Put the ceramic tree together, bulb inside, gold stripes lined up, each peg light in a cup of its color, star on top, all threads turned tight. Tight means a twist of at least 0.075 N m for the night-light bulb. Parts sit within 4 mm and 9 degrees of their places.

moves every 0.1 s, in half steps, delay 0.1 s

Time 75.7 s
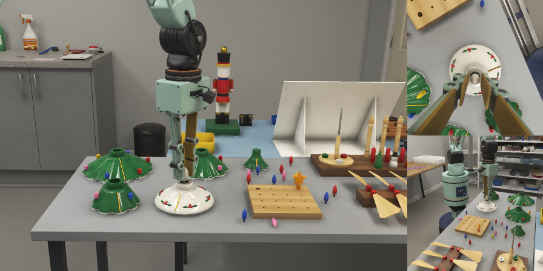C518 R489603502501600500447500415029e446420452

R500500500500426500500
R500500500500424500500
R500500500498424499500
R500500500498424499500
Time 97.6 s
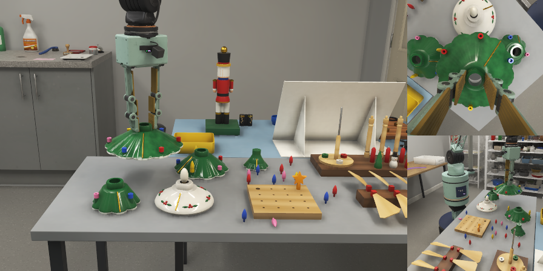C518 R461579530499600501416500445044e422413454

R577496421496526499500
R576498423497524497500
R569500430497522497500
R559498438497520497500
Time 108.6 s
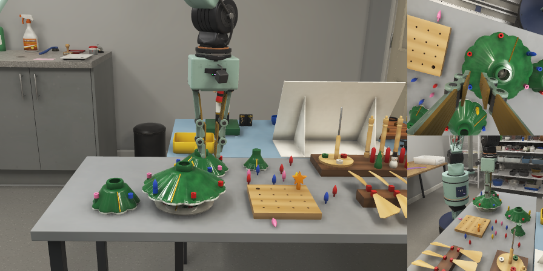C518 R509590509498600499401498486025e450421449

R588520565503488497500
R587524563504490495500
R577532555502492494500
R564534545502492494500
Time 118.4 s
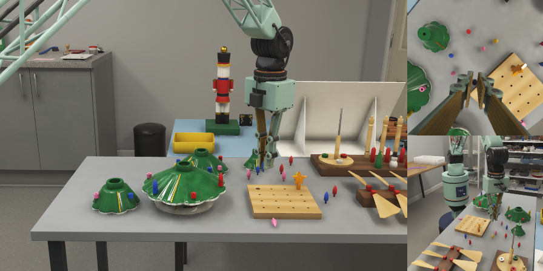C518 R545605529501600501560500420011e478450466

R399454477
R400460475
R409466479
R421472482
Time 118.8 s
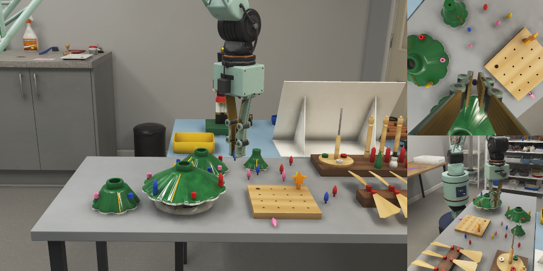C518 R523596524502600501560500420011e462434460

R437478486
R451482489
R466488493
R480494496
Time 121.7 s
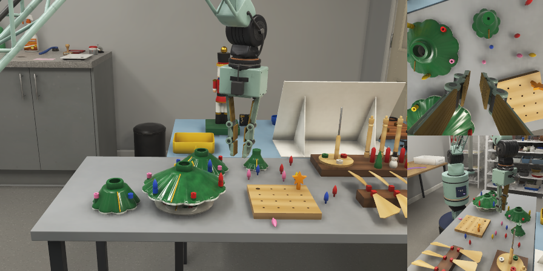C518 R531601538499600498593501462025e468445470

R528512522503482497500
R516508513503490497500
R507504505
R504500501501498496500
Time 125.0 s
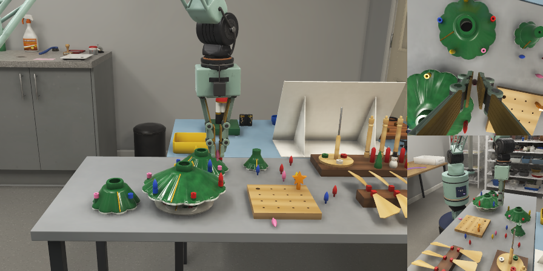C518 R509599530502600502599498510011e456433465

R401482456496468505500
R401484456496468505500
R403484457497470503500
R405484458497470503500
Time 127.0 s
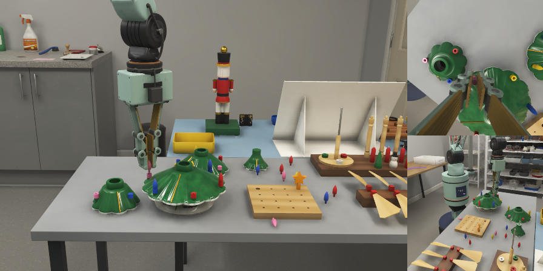C518 R464601510500600500582500558011e431416455

hold
R500502500
hold
hold
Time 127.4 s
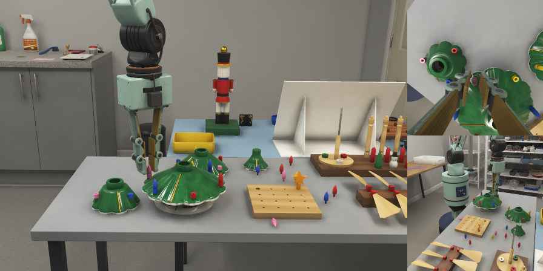C518 R464603510500600500582500558022e432418457

hold
R500478500
R506454502500500500503
R532442506500496500500
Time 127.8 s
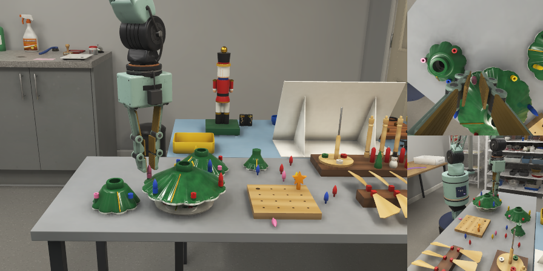C518 R464599510501600500582499558022e431417456

R564448517499490502500
R592466524499486502500
R606486527499484502500
R614504528498484499500
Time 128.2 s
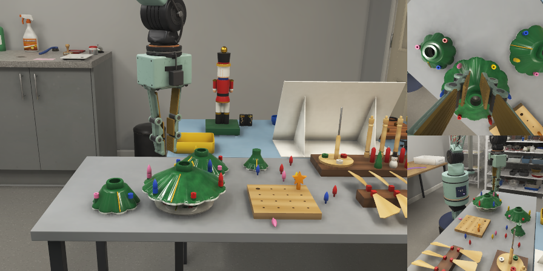C518 R479590514500600500576500564025e433415450

R614508526499484497500
R612512527501484496500
R610512527501484496500
R612512527501484496500
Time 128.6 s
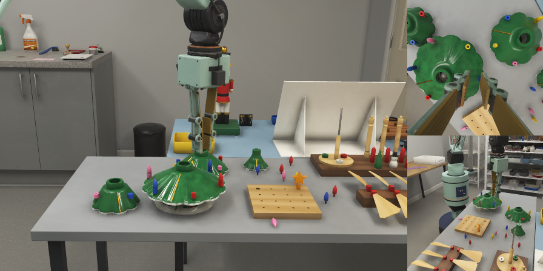C518 R504591520498600499568502574025e448423455

R614512528501484496500
R614512528502484494500
R614512528502484494500
R610512527502484494500
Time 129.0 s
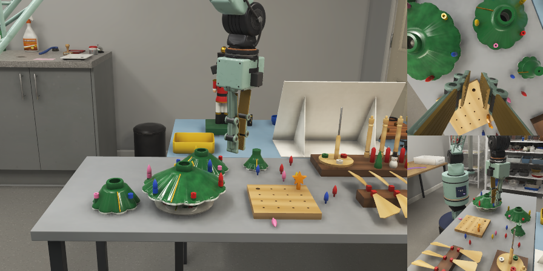C518 R528593526498600499558502582025e463434460

R612514527502484494500
R612516527502484494500
R608518526501484496500
R598522524501486496500
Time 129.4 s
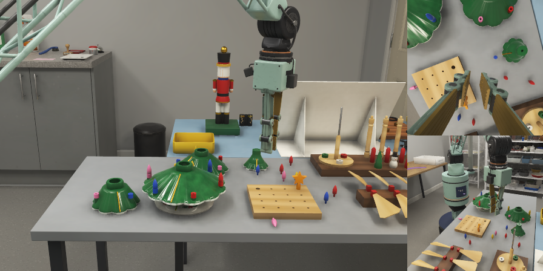C518 R552595532498600499547502588025e477448464

R584528521502488494500
R563532514502490494500
R543534511502494494500
R523530507502496494500
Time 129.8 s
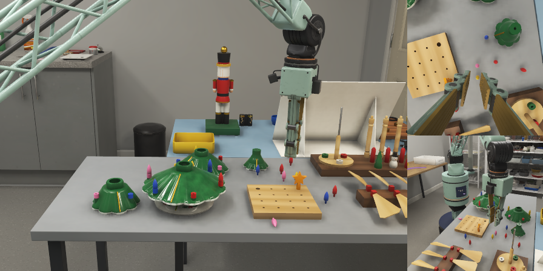C518 R568601536498600499539502592025e488463468

R512520503
hold
hold
R500500500
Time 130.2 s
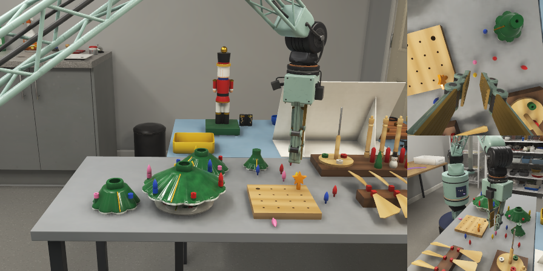C518 R571604537500600499538501592025e491466469

hold
hold
hold
R499518502
R499536502
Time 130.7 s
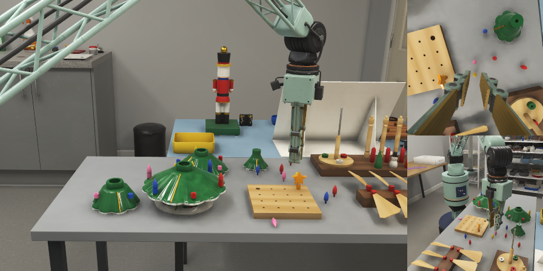C518 R571604537500600500538500592025e490466469

R500554500
R498556499
R498546499
R500532500
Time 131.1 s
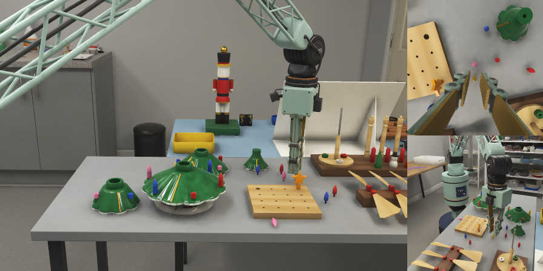C518 R571615537500600499538501592025e493471471

R500514500
hold
hold
R502498501500500500475
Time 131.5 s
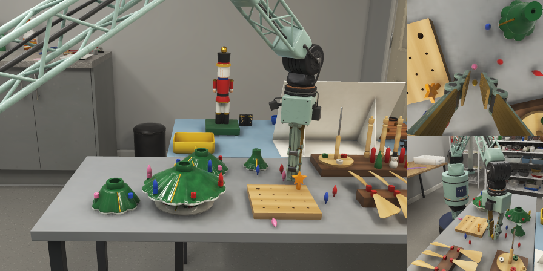C518 R570619537500600500538500592025e493473472

hold
R500500500
hold
hold
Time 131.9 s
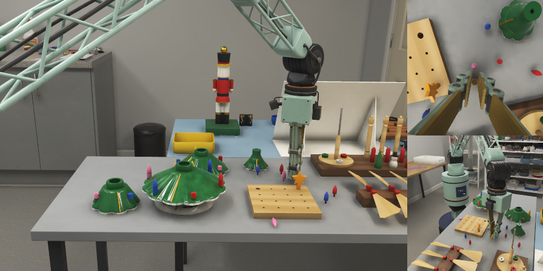C518 R571619537500600500538500592012e493473472

hold
hold
hold
R500478500
R494454500500502500500
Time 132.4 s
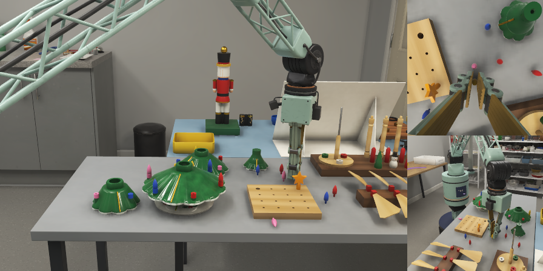C518 R570619537500600500538500592011e493473472

R463440496500508500500
R428444493499516502500
R402454491499522502500
R392466491499524502500
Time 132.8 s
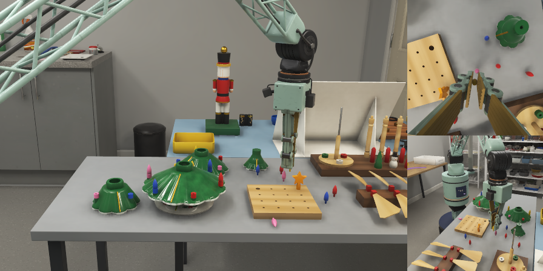C518 R563608536501600501544499590011e486461469

R388476490497524503500
R384476488496524505500
R387478487498524506500
R387480487498526506500
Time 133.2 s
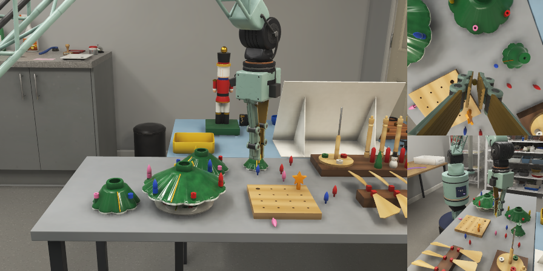C518 R538601534503600501560498580011e470444467

R388478490498526506500
R388478490498524506500
R386478489498524506500
R390480490498524506500
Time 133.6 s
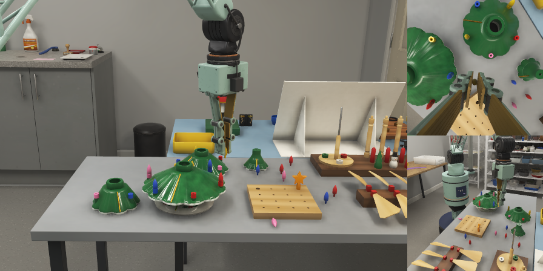C518 R513596531502600501575498566011e455432464

R399482490498522506500
R411484490498520506500
R428486493498516506500
R444490495498512506500
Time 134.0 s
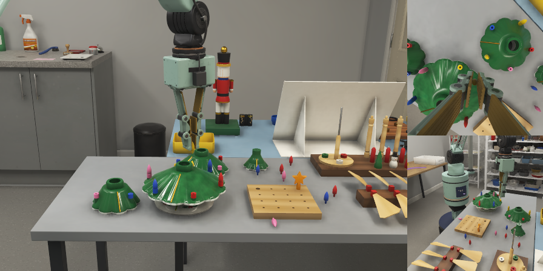C518 R491592529502600501585498552011e441423461

R464494499499508504500
R479498498499506504500
R491498501
R497500501
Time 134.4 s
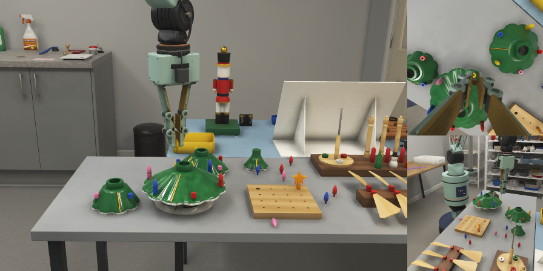C518 R482590528501600500589499546011e436421459

hold
hold
R501518498
R501538496
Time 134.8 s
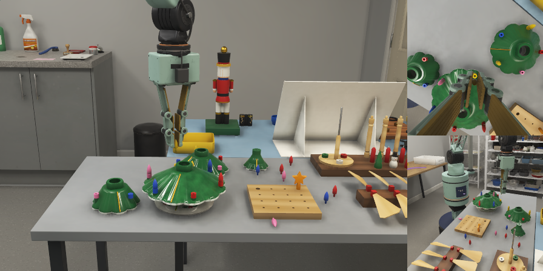C518 R481590528500600499589500546011e437421460

R503548497
R501544498
R500534500
R501522498503500499511
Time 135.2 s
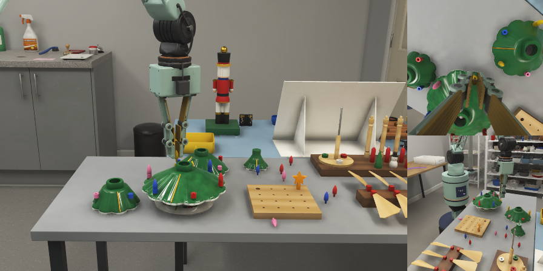C518 R482600527500600499589501546011e440425464

R501508498
R500502500
hold
R500500500
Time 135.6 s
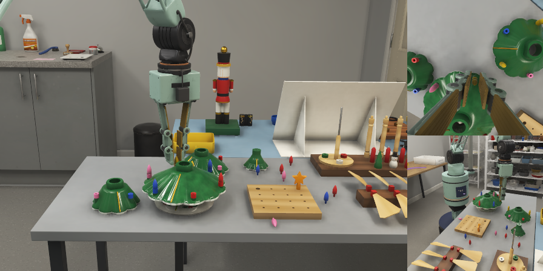C518 R482603527500600500589500546022e441426465

hold
hold
R500478500
R506458502500502500503
R537454510500516500500
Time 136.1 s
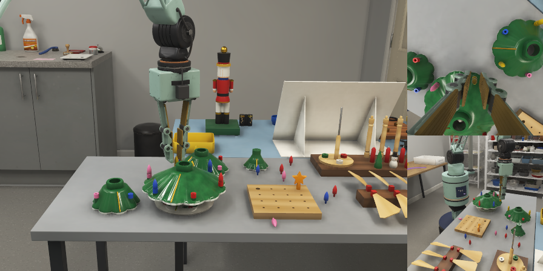C518 R482599527500600501589500546022e440425464

R573470523497532501500
R596488530497540501500
R605506533500544500500
R609518535501546498500
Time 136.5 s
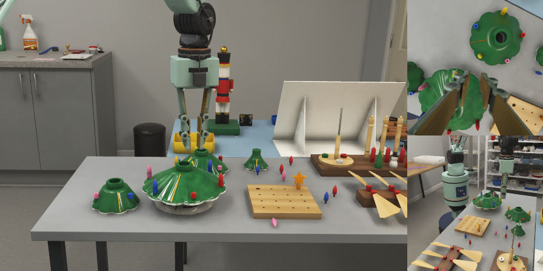C518 R498594533500600500597500523025e445427463

R610520533501546498500
R609520535501546496500
R610520533501546496500
R607520534501546496500
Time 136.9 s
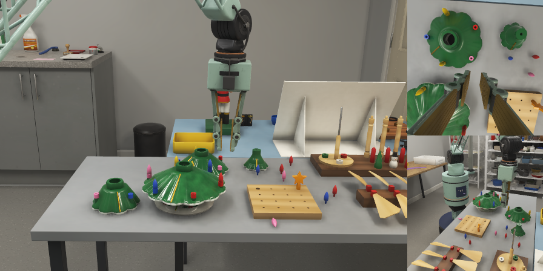C518 R522597540498600499599502488025e460439469

R608520532502546494500
R608520532502546494500
R606518531502546494500
R598520530501540496500
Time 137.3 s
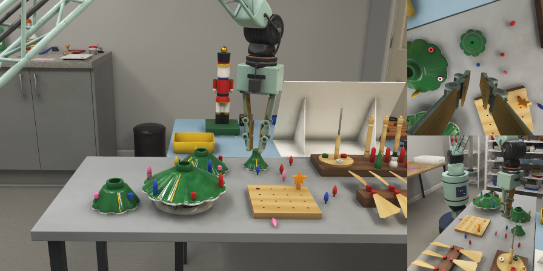C518 R545601547498600499589501454025e474454474

R582518526501534496500
R567514520502528494500
R553510517502522494500
R536508512504516495500
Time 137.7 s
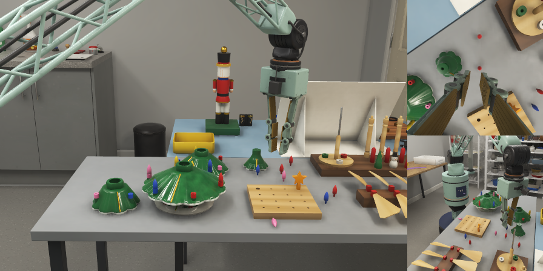C518 R562603552498600499575500434025e485469478

R521508506503510497500
R510502502501504496500
hold
hold
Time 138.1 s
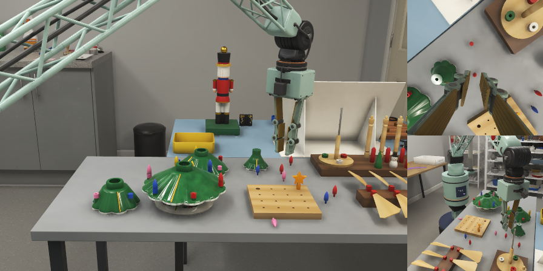C518 R566604554499600499571500430025e488473479

hold
R500518500
R500536500
R499552502
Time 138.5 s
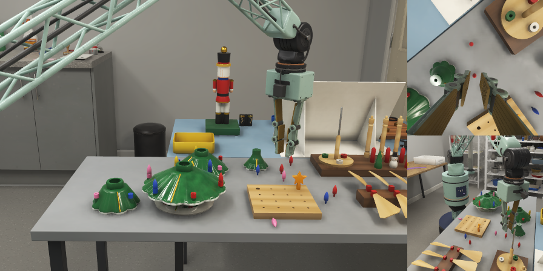C518 R566607554500600500571500430025e488474479

R498556499
R500548500
R500532500
R500514500
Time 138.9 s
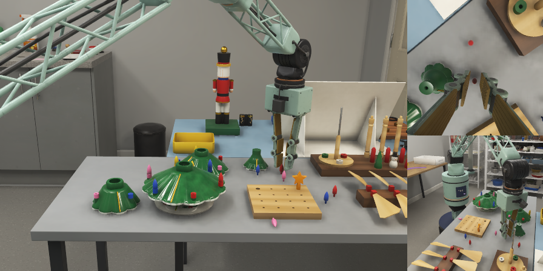C518 R566618554500600499571500430025e490479481

hold
hold
R500500500500500500475
hold
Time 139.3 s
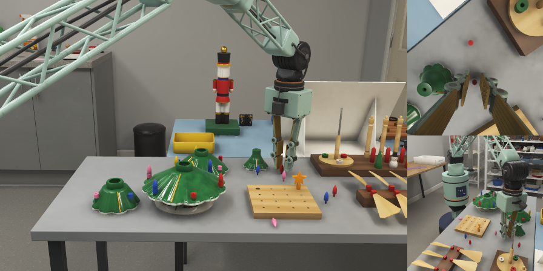C518 R566619554500600500571500430025e490480482

hold
hold
hold
hold
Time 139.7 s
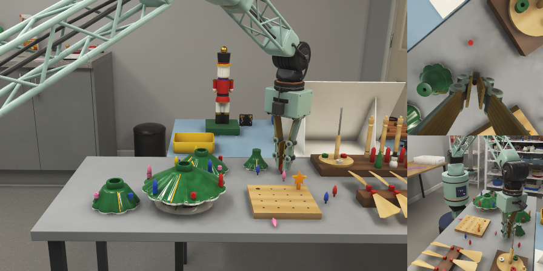C518 R566619554500600500571500430011e490480482

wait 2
R497478497500502500500
R489454489500506500500
R470432467500516500500
R452428447500528500500
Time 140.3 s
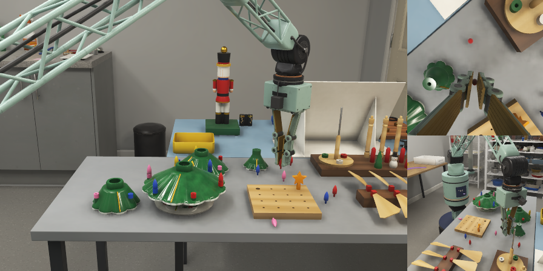C518 R564612552501600500568500427011e489476480

R439434431499536502500
R432448421499540504500
R428462415496542505500
R426466415496544505500
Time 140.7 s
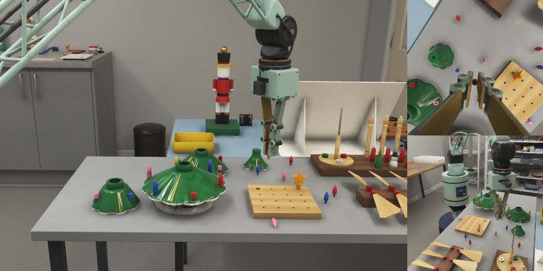C518 R550599536502600502545501411011e478452469

R426474417496544505500
R425478414495544507500
R423480413495544507500
R423482413496544505500
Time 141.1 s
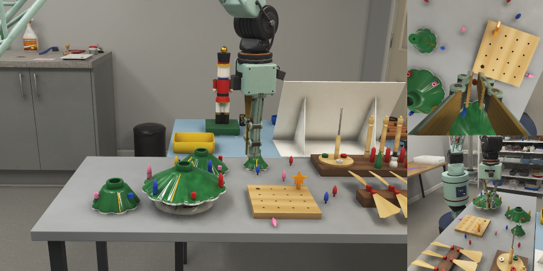C518 R534594517502600502513501401011e467435456

R423484413496544505500
R425486414496546505500
R425486414496546505500
R425486414496544505500
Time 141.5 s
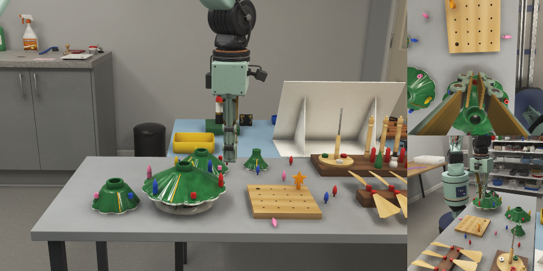C518 R517590498502600502478502403011e456421444

R430488421496540505500
R439492431496536505500
R453498445496528505500
R463506457496522505500
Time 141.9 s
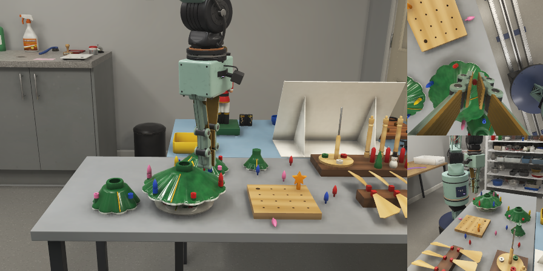C518 R502588481502600501450502413011e446412433

R476512473497514503500
R489514489497508501500
R497508497
R500502500499500502500
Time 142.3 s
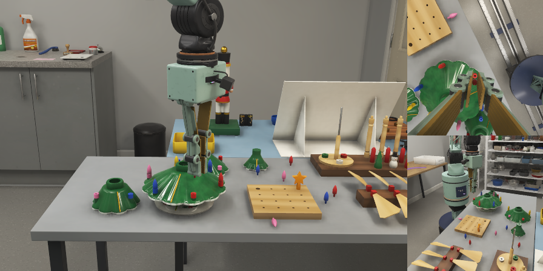C518 R498590476501600500442500418011e444410431

hold
hold
R499520502
R497540501
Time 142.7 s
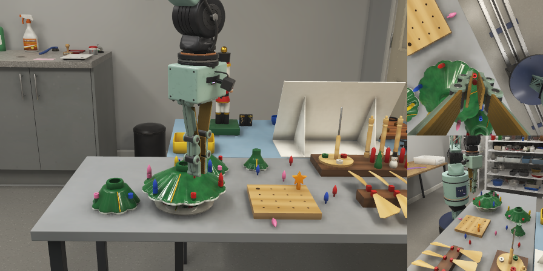C518 R498591476500600500443500418011e444411431

R497548501
R497542501
R497534501
R500522500501500498511
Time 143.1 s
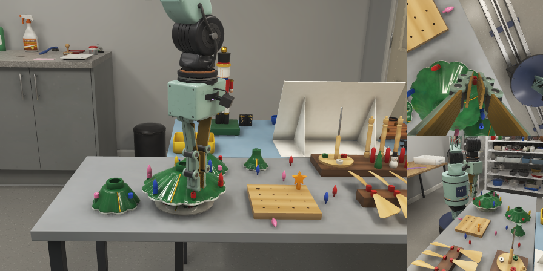C518 R497601477500600500443500418011e450415436

R500510500
hold
hold
hold
hold
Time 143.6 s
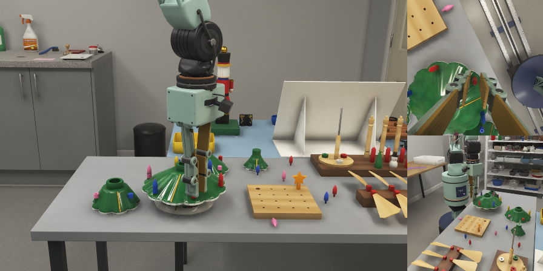C518 R497603477500600500443500418022e451416438

R500478500
R500456504500498500540
R501442530500488500540
R503444564499476502540
